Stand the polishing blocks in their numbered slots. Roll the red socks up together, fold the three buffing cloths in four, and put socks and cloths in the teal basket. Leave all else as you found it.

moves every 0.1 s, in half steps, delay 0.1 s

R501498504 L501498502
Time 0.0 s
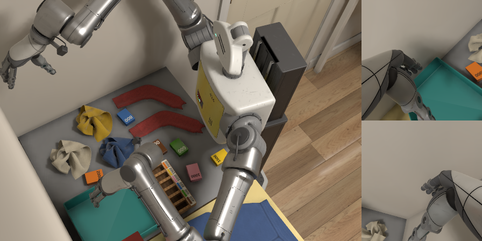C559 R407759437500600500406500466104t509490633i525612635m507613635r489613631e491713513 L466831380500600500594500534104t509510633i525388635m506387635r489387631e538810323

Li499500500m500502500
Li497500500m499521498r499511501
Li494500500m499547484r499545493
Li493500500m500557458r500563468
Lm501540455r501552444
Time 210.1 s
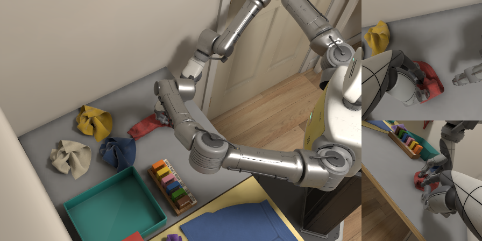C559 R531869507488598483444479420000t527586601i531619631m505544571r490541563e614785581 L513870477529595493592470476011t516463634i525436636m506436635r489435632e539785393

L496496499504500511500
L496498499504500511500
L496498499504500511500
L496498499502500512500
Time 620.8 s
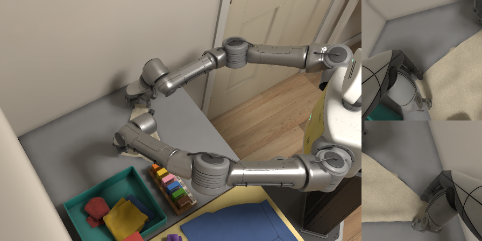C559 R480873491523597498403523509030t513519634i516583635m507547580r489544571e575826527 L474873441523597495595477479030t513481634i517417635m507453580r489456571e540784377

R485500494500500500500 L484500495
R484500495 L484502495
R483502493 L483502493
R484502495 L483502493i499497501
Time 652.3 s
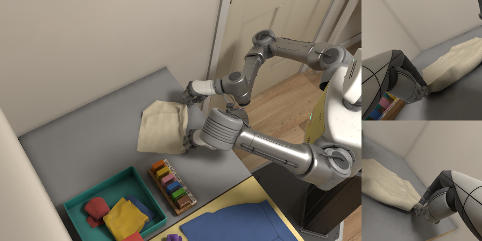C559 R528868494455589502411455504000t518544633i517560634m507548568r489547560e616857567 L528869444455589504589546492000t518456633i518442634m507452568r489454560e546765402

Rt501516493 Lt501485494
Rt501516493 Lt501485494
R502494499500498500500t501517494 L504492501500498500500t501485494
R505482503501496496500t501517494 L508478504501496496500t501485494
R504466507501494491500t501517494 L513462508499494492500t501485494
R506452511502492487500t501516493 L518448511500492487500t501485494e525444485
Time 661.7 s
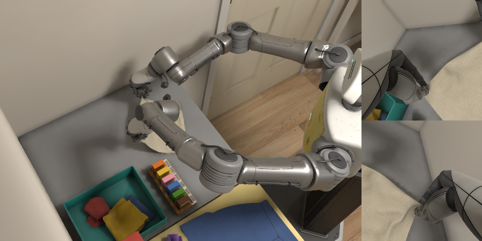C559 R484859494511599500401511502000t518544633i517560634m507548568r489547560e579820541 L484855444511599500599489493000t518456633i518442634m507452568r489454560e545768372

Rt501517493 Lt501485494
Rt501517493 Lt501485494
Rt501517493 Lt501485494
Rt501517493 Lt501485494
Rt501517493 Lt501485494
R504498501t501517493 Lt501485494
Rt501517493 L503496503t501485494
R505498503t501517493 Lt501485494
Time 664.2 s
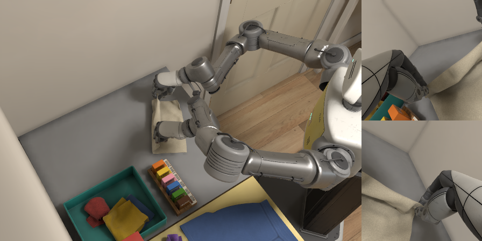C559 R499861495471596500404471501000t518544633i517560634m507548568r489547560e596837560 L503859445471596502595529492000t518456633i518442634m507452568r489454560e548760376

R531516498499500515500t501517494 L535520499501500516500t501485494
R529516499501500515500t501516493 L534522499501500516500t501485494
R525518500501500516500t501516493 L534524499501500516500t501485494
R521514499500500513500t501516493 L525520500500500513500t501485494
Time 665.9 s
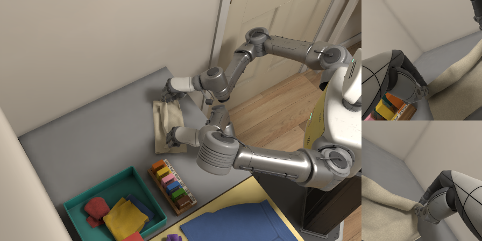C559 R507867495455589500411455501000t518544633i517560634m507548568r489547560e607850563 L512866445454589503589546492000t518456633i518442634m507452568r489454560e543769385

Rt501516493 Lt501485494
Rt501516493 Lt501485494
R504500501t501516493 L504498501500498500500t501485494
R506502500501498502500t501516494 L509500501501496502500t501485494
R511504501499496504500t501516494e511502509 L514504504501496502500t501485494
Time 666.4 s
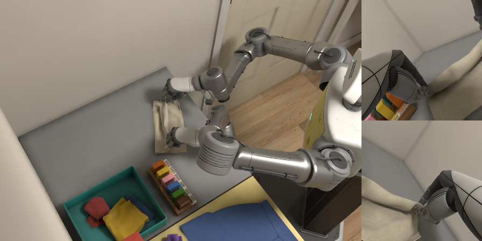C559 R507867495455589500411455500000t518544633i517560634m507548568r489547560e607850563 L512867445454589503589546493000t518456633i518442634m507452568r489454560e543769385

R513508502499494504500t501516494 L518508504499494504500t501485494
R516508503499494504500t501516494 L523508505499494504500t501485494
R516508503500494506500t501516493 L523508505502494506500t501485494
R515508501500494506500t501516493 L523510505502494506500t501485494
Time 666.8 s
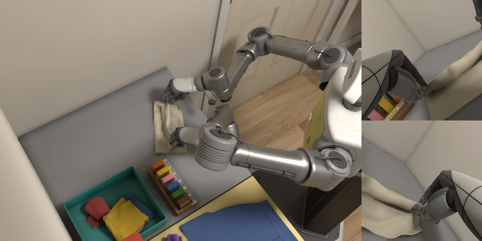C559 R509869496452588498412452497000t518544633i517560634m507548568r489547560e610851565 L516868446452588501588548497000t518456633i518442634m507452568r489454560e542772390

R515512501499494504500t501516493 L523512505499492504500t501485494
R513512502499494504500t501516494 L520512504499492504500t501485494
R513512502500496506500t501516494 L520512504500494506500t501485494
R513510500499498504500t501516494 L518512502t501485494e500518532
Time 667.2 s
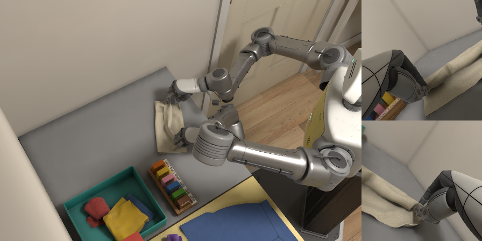C559 R512871496449586496414449494000t518544633i517560634m507548568r489547560e614853567 L520871447449586499586551501000t518456633i518442634m507452568r489454560e541776395

R510508499499498504500t501516494 L515510501499498503500t501485494e503506533
R506504500t501516494 L508506499501498502500t501485494e502500525
Rt501516493 L504502499501498502500t501485494
Rt501516493 Lt501485494
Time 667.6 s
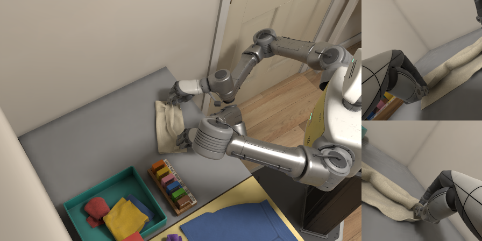C559 R513873496447585495416447493000t518545633i517560635m507548568r489547560e617856568 L522873447447585499585553503000t518456633i518442634m507452568r489454560e541778401

Rt501516493 Lt501485494
Rt501516494 L502498499t501485494
Rt501516494 Lt501485494
Rt501516494 Lt501485494
Rt501516494 Lt501485494
R502498499t501516493 L504498499t501485494
R504498499t501516493 Lt501485494
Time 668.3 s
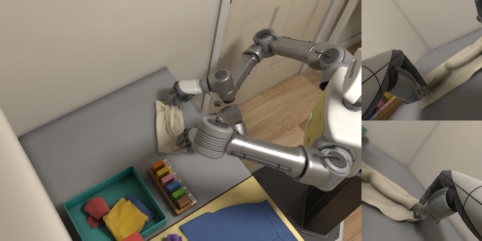C559 R513873496447585495416447493000t518545633i517560635m507548568r489547560e617856568 L522873447447585498585553503000t518456633i518442634m507452568r489454560e541778402

Rt501516493 L504498499t501485494
Rt501514495i503485494m500500501r500499501 Lt501487495i502513495m500500501
Rt500506498i501492497m500498503r500498504 Lt500494498i500506498m500499504r500501504
R499496498t499497500i500499500m499499507r500499506 L499496498t499503501i499498501m499501509r500500507
R497494499t499494501i499503501m499500510r500497508 L497496499t499506501i499495501m499502510r500502509
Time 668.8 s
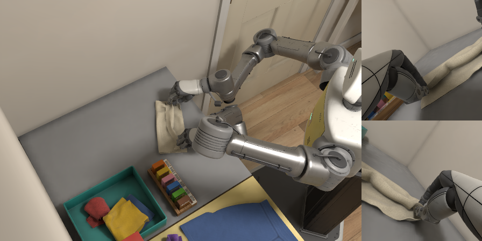C559 R513873496447585495416447493000t518544633i518561635m507547569r489546562e618856568 L522873447447585498585553503000t518456633i518442634m507451569r489454561e541778402

R496494499t498490501i499506501r500498507 L495494497t499508501i499492501m500501507r500502507
R495494497i499506501m500500505 L495494497t499507501i499492501m500501504
R495494497m500500502 L493494498t499503500i499496500m500500502
R493492498t499496500i499505500 L494494500t499504500i499496500
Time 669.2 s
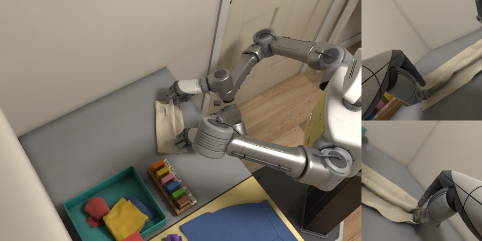C559 R512872496447585495416447493005t516535634i517565635m507547579r489543571e617855568 L521872447447585498585553503004t516464634i517435635m507453579r489457571e541777401

R493492498t500498500i500503500 L496494499t500502500i500498500
R495494497t499495500i499506500 L495494497t499505500i499494500
R504496499i500504500 L501494497t499505500
R513496500 L512496498i500496500
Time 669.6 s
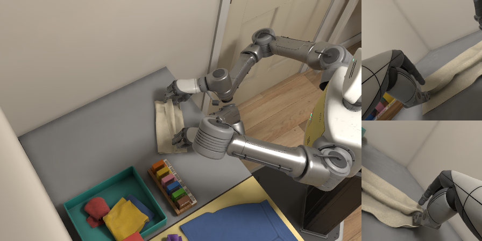C559 R511871496447585495416447493011t515531634i516569636m507547580r489543571e616855567 L520871447447585498585553503009t516468634i517431635m507453581r489457571e541777401

R525498500t500499500 L525498500i500498500
R532498502 L534498501e503502522
R539498504e520500514 L540498501e509494539
R544498504e523498518 L545498502e513486552
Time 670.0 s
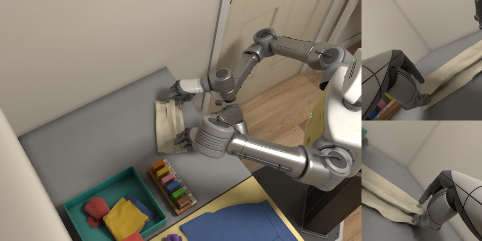C559 R515871496447585495416447493015t515529634i517572635m507547580r489543571e618856568 L524871447447585498585553503015t515472634i516428635m507453581r489457571e542777403

R547496503 L545496502e517482558
R547490503 L547490501e522478558
R542476501 L544478498e526466552
R536462501 L538462500e527454535
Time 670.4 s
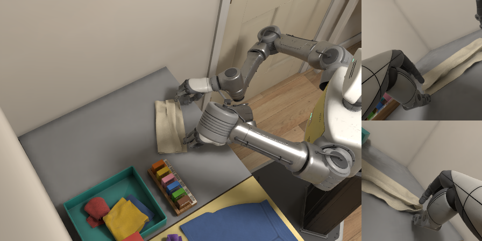C559 R523870497447584495416446493015t515528634i517572635m507547580r489543571e623855572 L531870447447585499585553503015t515472634i516428635m507453581r489457571e545773414

R528446501 L529448499e530440521
R521438499 L521438499e539424514
R514446497 L515448499e531436504
R508470497 L508472499e516468499
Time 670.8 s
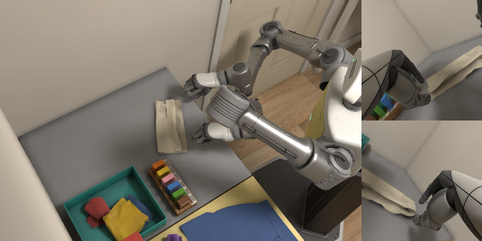C559 R530861498447584495416446493015t515528634i517572635m507547580r489543571e624850576 L539860448447585499585553503015t515472634i516428635m507453581r489457571e552761420

hold
hold
hold
hold
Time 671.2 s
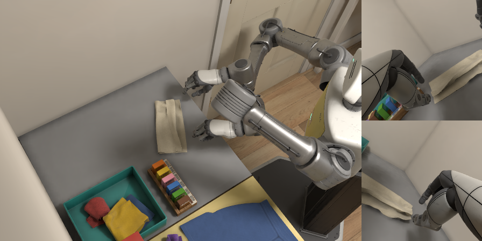C559 R531857498447585495416447493015t515528634i517572635m507547580r489543571e623848576 L539857448447585498585553503015t515472634i516428635m507453581r489457571e554757420

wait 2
Rt500499501i500503501m500500501
Rt498491502i500513502m500499511r500499506
Rt496478502i503525502m498514536r499502528
Rt495468499i506532499m497539549r498523552
Rt496472497i506524498m499556539r497562551
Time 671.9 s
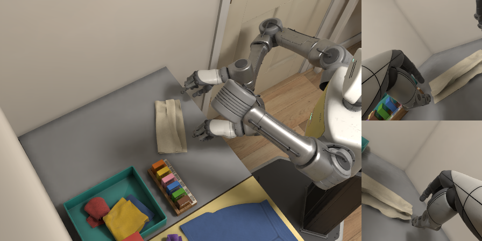C559 R531857498447585495416447493033t513518636i517586638m506548597r489541582e623848576 L540857448447585498585553503015t515472634i516428635m507453581r489457571e554757420

Ri505515497m502544517r500561529
Rt499493498m502525502
Rm501514500r502517498
Rr501509499
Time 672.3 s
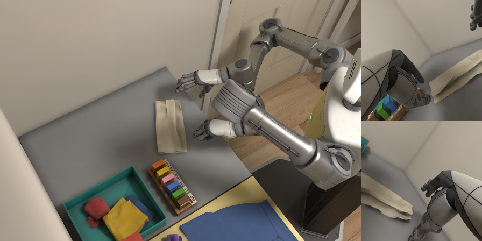C559 R531857498447585495416447493101t509491633i524612635m506604635r488604633e623848576 L540857448447585498585553503015t515472634i516428635m507453581r489457571e554757420

hold
R499498496501500497500t501506501i500497501m500494500r500496500 L495500497501500497500
R492496496501500491500t501507501i500493501m500490500r500491500 L484500497504502492500
R485494494501500483500t501506501i500490501m500496500r500491500 L468502494506504485500
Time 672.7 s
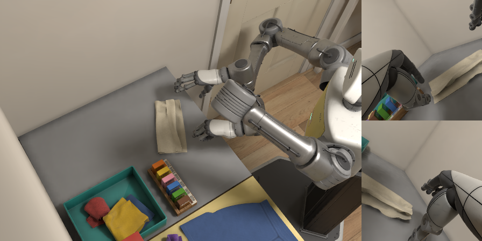C559 R531857498447585496415447493104t509492633i524612635m506611636r489612632e622848576 L539857448448585498585552503015t515472634i516428635m507453581r489457571e554757420

R481492494503500478500t501504500i501497500m500497500r500497500 L456502494506506481500
R478492492504498473500t501503500i501498499m500497500r500498500 L447502494509506478500
R477492495503498472500t499500500i500502500m501500500 L446502495509506478500
R477492495503500472500t500507501i500496500m500498500 L446504495509506478500
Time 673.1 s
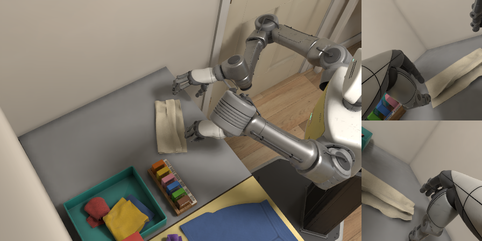C559 R527857497460592497409460492089t510499634i525604636m506604635r489604632e615841575 L531858448459591504591541502015t515472634i516428635m507453581r489457571e552752405

R477494493504500473500t500501500i500499500 L446504495511508477500
R474496492503498472500t501504500i500495500m500495500r500496500 L447506494511508477500
R472498492502498468500t501505499i500494499m500492500r500493500 L452510495511508477500
R472500492501498466500t501508500i500491500m500495500r500496500e453450474 L459512497509506478500e499508452
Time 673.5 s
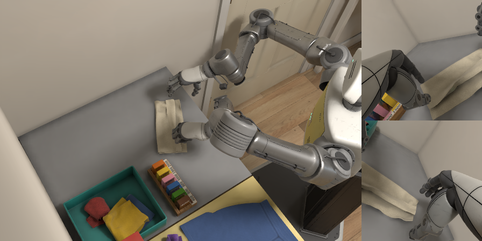C559 R523857496480598498403480490083t511502634i525601636m506601635r489602632e606831572 L520860447474596511597526500015t515472634i516428635m507453581r489457571e552751388

R472506492501498466500t500502500i500497500m500495500r500496500 L467514496508506480500e497510465
R472510492501496464500t500503500i500497500m500496500r500496500 L473514496509508484500e495512472
R472512492501496464500t500503500m500499500 L478518497508508485500e492516477
R472512492501498464500t500498500i500501500m500499500r500499500 L480520496508506485500e493520479
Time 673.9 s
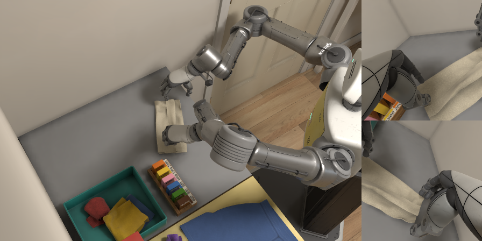C559 R518858495505600499401505488070t512508634i525594636m506594636r489595632e597822567 L513863447489598518599512496015t515472634i516428635m507453581r489457571e551753380

R475514494502498463500t500501500i500499500m500499500r500499500 L482520498508506485500e490526476
R479520494501496470500t500502500i500498500r500498500 L485520499506506487500e489528479
R483528493500498481500t500510500i500494500m500497500 L487526498506504492500e485530492
R491532497501500491500t500500499i500499500m500498500 L492532501503502495500e484530503
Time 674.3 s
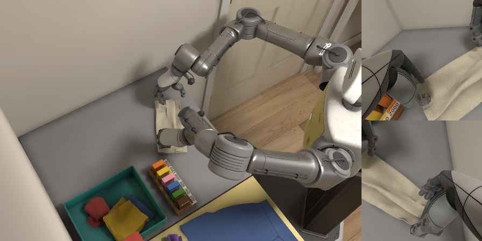C559 R513862493531595499406530486067t512509634i525592636m506593636r489593632e588817557 L509868447500597523600502492015t515472634i516428635m507453581r489457571e550757375

R497528499501500497500t500501500i500499500m500498500 L496528501e485526507
R501520502t499497500i500502500m500500499 L503518501
hold
Rm500501500
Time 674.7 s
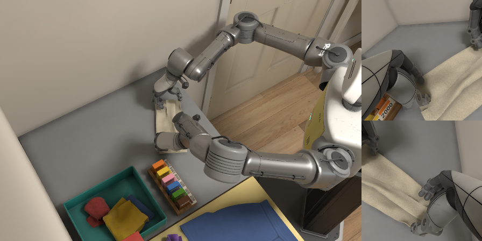C559 R511868493535594500407535486062t512512634i525590636m506590635r489592632e586819554 L508874447503597524600500491015t515472634i516428635m507453581r489457571e547761375

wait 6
L503498501
hold
hold
hold
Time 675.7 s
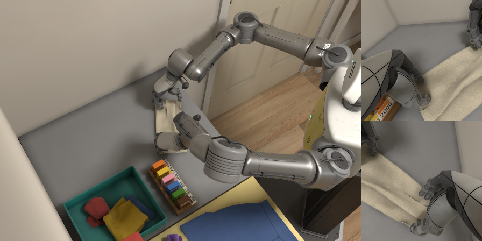C559 R511868493535594500407534486064t512511634i525591636m506591635r489592632e586820554 L508874447502597524600500491015t515472634i516428635m507453581r489457571e547762375

R502502499 L502500499
R503508501 L502502499
R503510501 L503504501
R503508501
R504506499 L502502499
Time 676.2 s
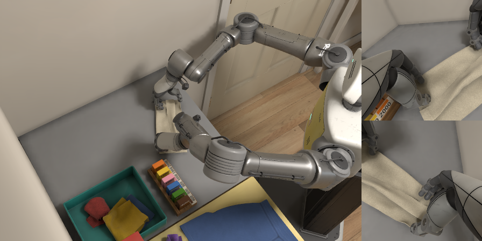C559 R511869493535594500407534486064t512511634i525591636m506591635r489592632e586820554 L508875447502597524600500491015t515472634i516428635m507453581r489457571e547762376

R506504500 L502502499
R506504500 L502502499
hold
hold
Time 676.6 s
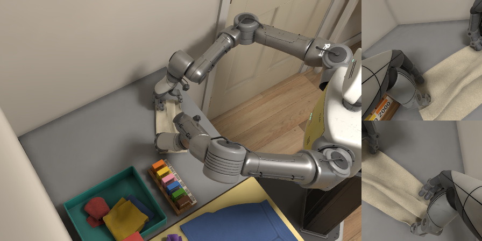C559 R512871493535594500407534486064t512511634i525591636m506591635r489592632e587821555 L508875447502597524600500491015t515472634i516428635m507453581r489457571e547763376

hold
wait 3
R504500501 L502502499501502502500
R506500500498498501500 L503504501t500499500
R511500501
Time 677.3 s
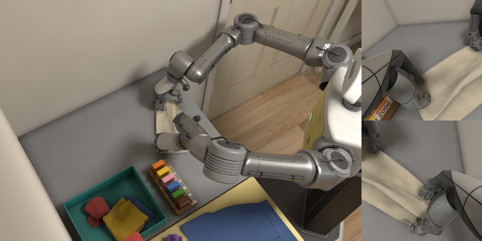C559 R512871493535594500407534486064t512511634i525591636m506591635r489592632e587821555 L508875447502597524600500490015t515472634i516428635m507453581r489457571e547763376

R511498501 L502506499
R511500501
R511498501
R511498501
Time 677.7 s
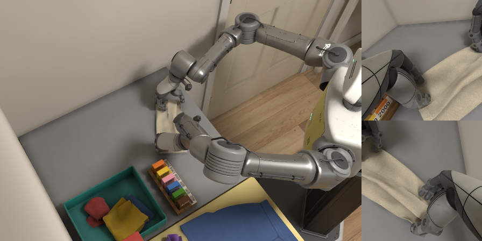C559 R514871493534594499407534485064t512511634i525591636m506591635r489592632e588822556 L508875447502597524600500490015t515471634i516428635m507453581r489457571e547763375

R508496499
R508496499 Lt500501500
R508494499
R508494499
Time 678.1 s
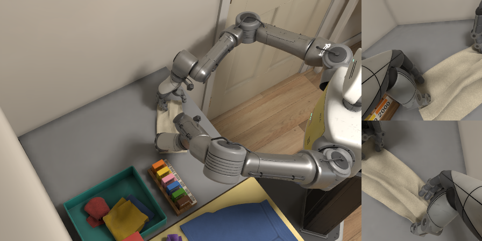C559 R516871493534594499407534485064t512511634i525591636m506591635r489592632e589822557 L508875447502597524600500490015t515471634i516428635m507453581r489457571e547763375

R508492499
R508492499 L502504499t500500501
R508492499
R506494500 Lt500495499i500506499m500500498r500500499
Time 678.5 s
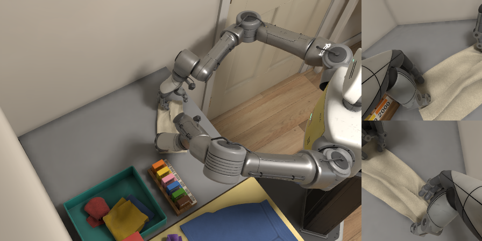C559 R517869493534594499407534485064t512511634i525591636m506591635r489592632e589822558 L508875447502597524600500490015t515471634i516428635m507453581r489457571e547763375

Lt501490498i501511498m500500496r500500497
Lt501492498i501507498
Lt500497500i500502500m500500497r500500497
Lt499501501i499498501m500500497r500500497
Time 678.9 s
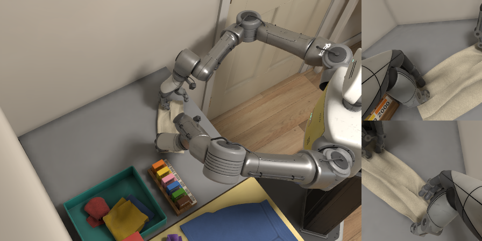C559 R518869493534594499407534485064t512511634i525591636m506591635r489592632e589821558 L508875447502597524600500490003t516464633i517436634m507453577r489457569e546763375

Lt499503501i499497501m500500497
Lt499502501i500499501r500499499
Rt500501500i500499500m500498500r500498500 Lm500500501
R500494500503500503500m500499500r500496500 Lt499503501m500500502r500500502
R497490499505502509500t500507500i500496500m500498500r500495500 L502502499501500497500t500502501m500500503
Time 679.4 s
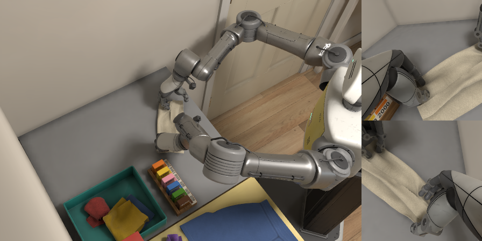C559 R518869493534594499407534485064t512511634i525591636m506591635r489591632e589821558 L508875447502597524600500490004t516463633i517434635m507453574r489456566e546763375

R493488498502502512500t500502500i500498500m500497500r500498500 Lr500500502
R489490499500502513500t501504500i500495500m500495500r500497500 Lm500500502
R488490502498500513500t501504500i500495500m500495500r500495500 Lr500500501
R488492502498500511500i500495500m500495500r500495500 L502500499
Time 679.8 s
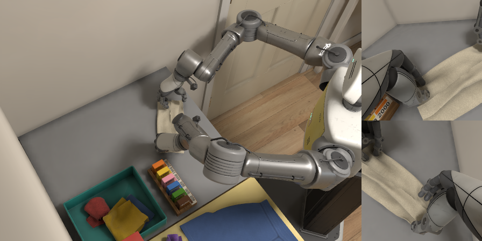C559 R516867493529596501405529486057t513515634i525588636m506588635r489587632e590821559 L508875447503597525600499490004t516463634i517434635m507453577r489456568e547763375

R489496504498500511500t501504500i500495500m500495500r500495500 L502500499499500498500m500500501r500500501
R489498504498500513500t501504500i500494500m500495500r500495500 L502500499499500496500
R489500504498500513500t501504500i500494500m500495500r500495500 L502500499499500496500
R488500502499500511500t501504500i500494500m500495500r500495500 L502500499499502496500e497508499
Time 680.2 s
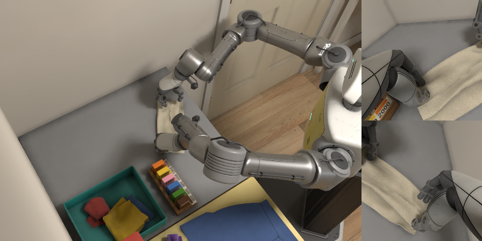C559 R513866494519598499403519486044t514521634i525580636m506581635r489580632e591823560 L508875447505597524599498490004t516464634i517434635m507453578r489456569e547762376

R490502501499500511500t501505500i500495500m500495500r500496500 L500500500501502496500
R489504499499500509500t501505500i500495500m500495500r500495500 L500500500501500496500
R490504501498502507500t501505500m500495500 L502500499
R492506503t501505500i500496500m500495500r500496500
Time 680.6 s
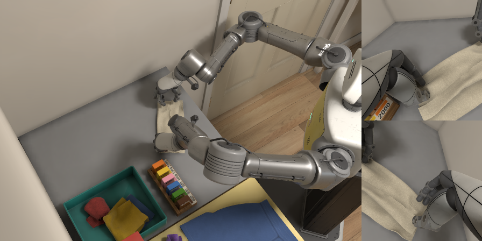C559 R510867494512599499402512486032t515526634i525573636m506574635r489574632e592825561 L508875447508597524599495490005t516465634i517435635m507453578r489456569e547763375

R492506503499500504500t501505500i500496500m500496500r500496500
R492504501t500503499i500497499m500499499r500495500
R493504498499500504500t501509498i499494498m500497499
R495504497499500504500t500502500i500497500m500497500r500497500
